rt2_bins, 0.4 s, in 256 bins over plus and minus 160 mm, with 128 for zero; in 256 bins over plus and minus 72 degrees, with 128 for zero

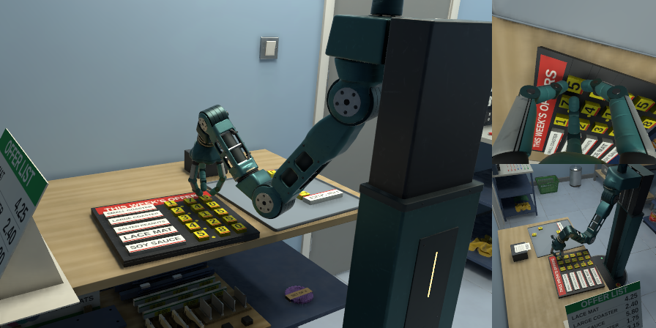R 513 131 836, 1 0 -100, -96 26 -1, 24, tips 0 -20 152, 19 11 152, -17 10 153. Base. Camera -674 781 1377, 79 -52 -32, -54 -84 5

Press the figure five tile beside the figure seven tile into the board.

0 127 128 125 128 129 128 240 128 133 128 123 125 128 133 125 128 128 128 128
